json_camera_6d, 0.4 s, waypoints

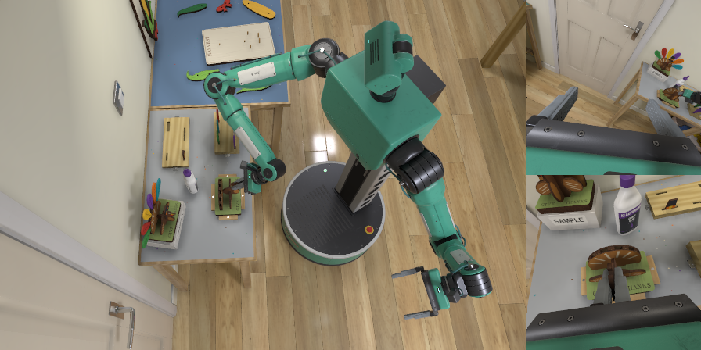R -110 43 1725, -72 30 63, -4 -92 39, 6. L 416 361 1298, -89 30 35, -25 -95 19, 110. Base. Camera 1734, 1 -39 -92
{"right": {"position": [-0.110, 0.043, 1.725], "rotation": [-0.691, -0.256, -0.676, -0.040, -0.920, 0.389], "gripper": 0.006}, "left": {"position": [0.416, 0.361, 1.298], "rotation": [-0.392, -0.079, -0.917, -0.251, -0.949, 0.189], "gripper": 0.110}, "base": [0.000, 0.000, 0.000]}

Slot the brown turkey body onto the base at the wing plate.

{"right": {"position": [-0.110, 0.048, 1.736], "rotation": [-0.701, -0.245, -0.669, -0.045, -0.922, 0.385], "gripper": 0.000}, "left": {"position": [0.415, 0.361, 1.298], "rotation": [-0.392, -0.080, -0.917, -0.251, -0.949, 0.190], "gripper": 0.110}, "base": [0.000, 0.000, 0.001]}
